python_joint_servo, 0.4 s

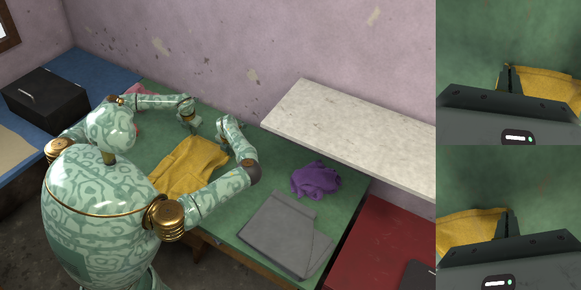R joints 107 24 -100 78 -120 87 32, 645 -125 24, 19 3 -98, -3 -100 -3, 3. L joints 102 17 -92 69 -128 93 24, 662 88 25, 19 -3 -98, -2 -100 3, 4. Torso joints 194. Base. Camera -351 -742 1296, 57 39 -72, 56 -83 0
right.servo_j([1.863, 0.419, -1.749, 1.360, -2.101, 1.517, 0.560])
right.gripper.move(0.003)
left.servo_j([1.772, 0.293, -1.597, 1.203, -2.238, 1.625, 0.426])
left.gripper.move(0.004)
torso.move(0.194)
base.move(0.000, 0.000, 0.000)

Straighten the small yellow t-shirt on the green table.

right.servo_j([1.904, 0.509, -1.701, 1.471, -2.074, 1.500, 0.529])
right.gripper.move(0.005)
left.servo_j([1.807, 0.491, -1.548, 1.459, -2.222, 1.631, 0.480])
left.gripper.move(0.005)
base.move(0.000, 0.000, -0.001)
